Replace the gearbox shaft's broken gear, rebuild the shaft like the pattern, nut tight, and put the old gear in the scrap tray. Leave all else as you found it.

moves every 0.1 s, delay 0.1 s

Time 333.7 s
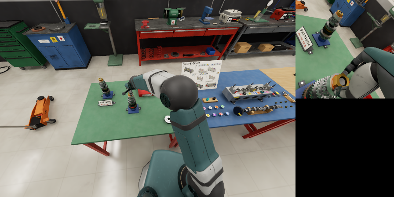C552 R465652382502600502446500584015t513525624i515566625m507545562e521552295

Rt501499500i500501500
Rt501497500i500503500
R501500501t500495500i500504500
Rt501492500i500508500m500499505
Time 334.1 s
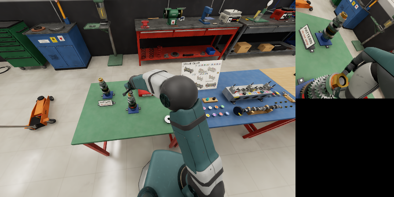C552 R465652382504600503444500583020t514522624i515570625m507545562e520552295

Rt501494500m500498507
Rt501498500i500504500m500498508
Rt500496500i500505500m500500506
R500499500499504502500t500496500m500501505
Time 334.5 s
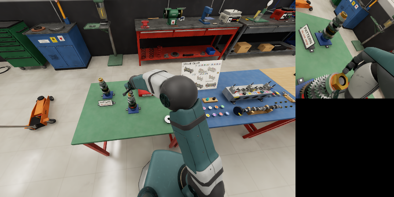C552 R465652382504600503444500583027t515517624i515576625m507543570e520552295

R501499500497507504500
R501499500498505503500t501498500
Ri500501500
hold
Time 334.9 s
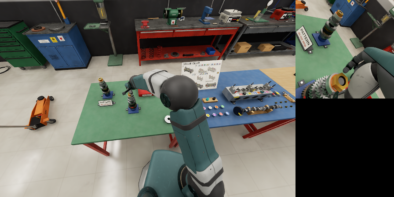C552 R465652382500600500449500586034t515513624i515580625m507544574e521552294

hold
R500499482500498500500
R500499466500497500500
R504499468
R509500478
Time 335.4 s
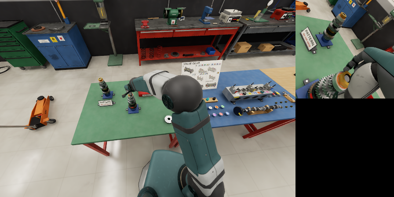C552 R465652373500600500447500585037t515513624i515585625m507544574e522548289

R516500492499502500500i500494500
R521500504500504500500i500494500
R520500516500504500500
R516500525500504500500i498502500
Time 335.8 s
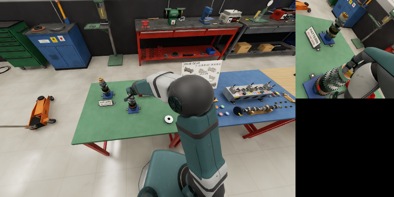C552 R470651370500600500449499586032t515513624i517576625m507544574e525546287

R505501526499503500500i497509501
R494502522i498513501
R485502510500499500500i499515501
R480501498500496500500i500511500
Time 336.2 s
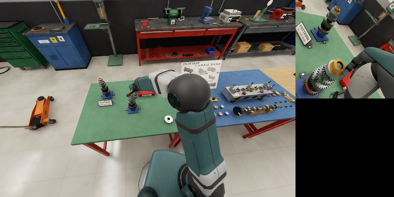C552 R472651378500600500452500588031t515513624i514574625m507544574e524548291

R482500485500495500500i501506500
R486499478500496500500
R496499477500497500500i502495501
R507500481i502492501
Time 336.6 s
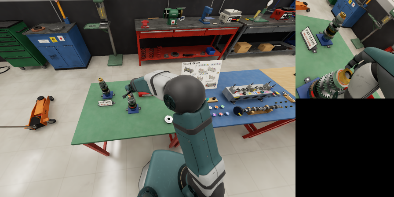C552 R465651373500600500447500585040t515513624i514591625m507544574e523547288

R515500491500501500500i501490500
R520501503499504500500i500490500
R520500516499505500500i499492500
R517500525500505500500i497498500
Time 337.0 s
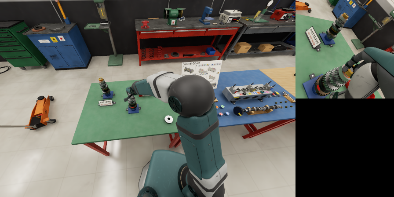C552 R470651370500600500448500586034t515513624i518579625m507544574e525545287

R507502527i497507500
R495503523i496513501
R484502511499499500500i497516501
R479501498500497500500i499513500
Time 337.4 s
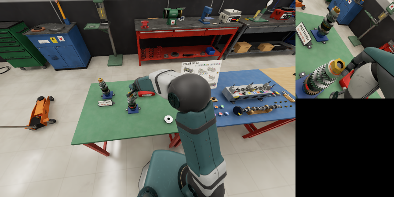C552 R472651379500600500452500588032t515513624i514576625m507544574e523549292

R482500485500495500500
R487499477500495500500
R496499477i502496501
R507500481i502492501
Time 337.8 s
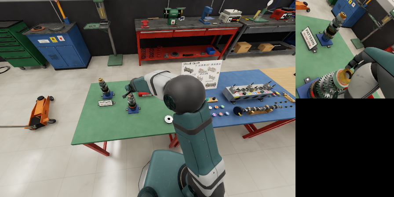C552 R466651374500600500447500585039t515513624i513591624m507544574e522548289

R516500492500502500500i502490501
R520500503499504500500i501489500
R520501516499505500500i499491500
R518501526500505500500i497497500
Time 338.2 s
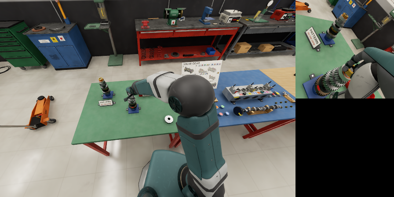C552 R471651371500600500449500586032t515513624i518575625m507544574e525546288

R508502527i496507501
R496502523i496514501
R484502510499499499500i497516501
R479501498500496500500i499513500
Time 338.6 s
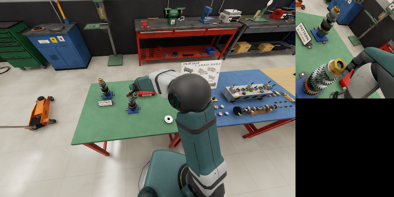C552 R472651378500600500452500588030t515513624i515572625m507544574e524548291

R482500485500495500500
R487500477500496500500
R496500477500497500500i503495501
R507500481500499500500i502491501
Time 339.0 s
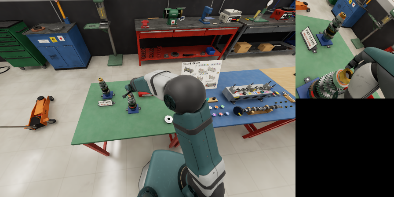C552 R466651373500600500447500585040t515513624i513591625m507544574e523547288

R516500492500502500500i502490501
R520500503499504500500i500490500
R520500516499505500500i499492500
R518500525500505500500
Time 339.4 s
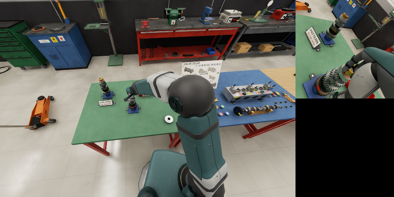C552 R470651370500600500448500586034t515513624i518579626m507544574e525545287

R508502528i498508500
R495503523i496514501
R484503510499499500500i497517501
R479501497500497500500i498513500
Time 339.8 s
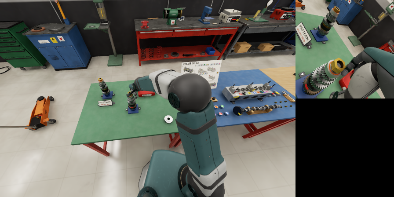C552 R472651378500600500452500588030t515513624i515572625m507544574e524548291

R482499485500495500500i500507500
R487499478500495500500i501501500
R498500478i501496500
R505500483i501493500
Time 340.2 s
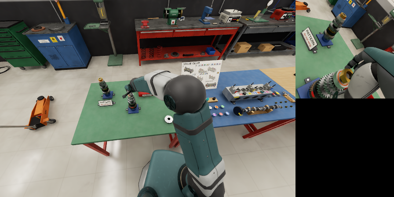C552 R465651374500600500447500585039t515513624i514589625m507544574e522548289

R499500495500499500500i501493500
R489500508i500494500
R487500519
R493500525500502500500
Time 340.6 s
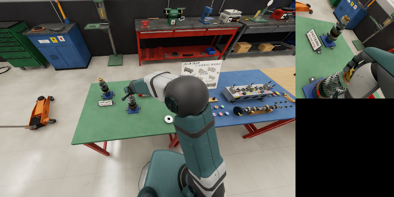C552 R464651371500600500446500584035t515513624i515582625m507544574e522547289

R504499524500503500500
R510498519500503500500
R508498510500502500500
hold
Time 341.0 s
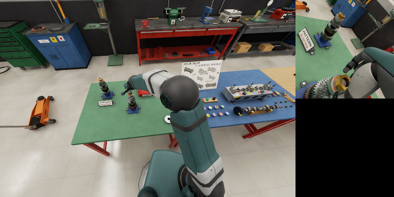C552 R464651381500600500449500586034t515513624i515580625m507544574e521551294

hold
hold
R501500501499505503500t500504500i501495500
R502500501497511507500
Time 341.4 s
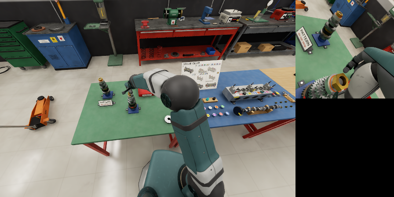C552 R465650382500600500450500587034t515513624i515580625m507544574e521552294

R502500501496513508500t500504500i500495500
R502500500496512508500t500504500
R501500500498507505500i500497500
Ri500500501
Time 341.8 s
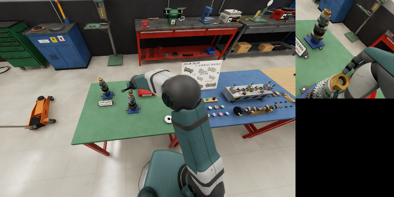C552 R465651382488599495466500594026t515518624i515574625m507544574e522551294

Rt500504500i500496500
Ri500496500
Rt500504500i500494500
Rt500504500i500495500
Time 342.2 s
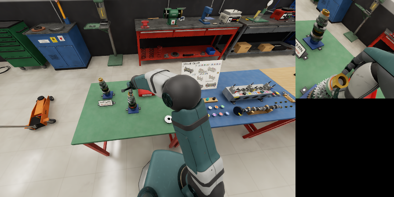C552 R465650382487599496466500594020t515522624i515570625m507544574e522551294

Rt500504500i500495500
Rt500501500i500497500
Rt500504499i501495499
Rt500509498i501490497m500500497
Rt501513497i502487496
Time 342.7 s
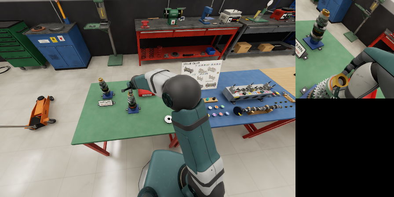C552 R465650382487599496466500594018t515523624i515567626m507544574e522551294

Rm500500497
Rt501514497i502487497m500500497
Rm500500497
Rt501513497m500500497
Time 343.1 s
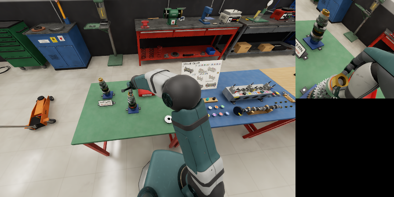C552 R465651382487599496466500594016t515524624i516566625m507544570e522551294

hold
R500498500m500500497
R500490500
R501481500
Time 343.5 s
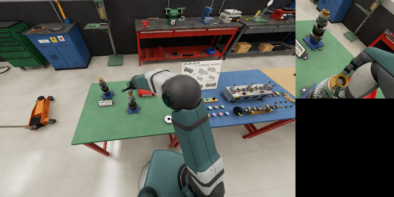C552 R465650382487599496466500594016t515524624i516566626m507544566e522551293

R505477501500501500500i501487496m500500497
R511480504500502500500
R520495509500504500500
R529512513500506500500
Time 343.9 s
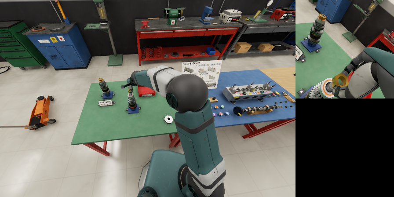C552 R467642383487599496468500595016t515524624i515566625m507544564e524548291

R535523515500507500500
R538529517500507500500
R539532517500507500500
R538534516500507500500
